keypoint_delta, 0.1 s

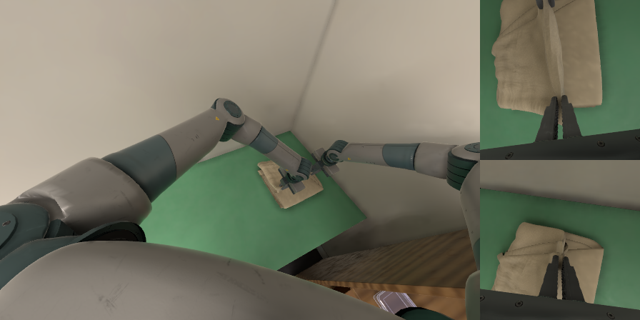R 394 771 466, -1 98 22, 45 20 -87, 8. L 220 773 380, -2 98 21, 45 19 -87, 8. Base. Head 14 54. Camera 870, 0 82 58, 100 0 0

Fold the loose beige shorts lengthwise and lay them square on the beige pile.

R504513486504500498500498506 L504512487504501497500500505 B500500500
